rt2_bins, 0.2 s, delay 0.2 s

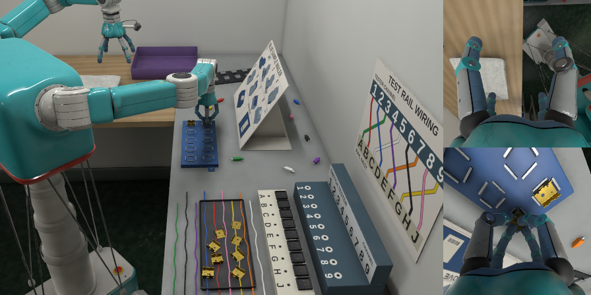R 592 -201 43, -1 0 -100, 69 73 0, 22, tips 0 -17 123, 9 0 119, 0 18 123, -9 0 119. L 410 88 276, 0 0 -100, 0 -100 0, 126, tips 0 73 123, 73 0 123, 0 -73 123, -73 0 123. Base. Camera -362 -1168 870, 60 55 -58, 69 -73 2

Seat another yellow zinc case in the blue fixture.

0 128 128 125 128 128 128 241 128 128 128 128 128 128 128 128 128 128 128 128 128 128 128 128 128 128 0 128 128 128 128 128 128 128 128 128 128 128 128 128 128 128
